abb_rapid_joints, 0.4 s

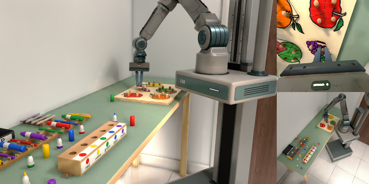R joints 103 49 43 122 -62 35 -67, 215 -391 57, 0 0 -100, 79 -62 0, 11. Torso joints 536. Base. Camera 982 878 369, -50 -83 -24, -86 51 1
MoveAbsJ [103.4,48.6,42.6,121.7,-61.9,35.0,-67.3], vmax, fine, tool0;
g_MoveTo 11.0;
Set_torso [535.7];
Set_base [0.0,0.0,0.0];

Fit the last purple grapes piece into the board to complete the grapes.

MoveAbsJ [102.4,49.4,41.1,121.7,-63.5,33.8,-66.3], vmax, fine, tool0;
g_MoveTo 0.1;
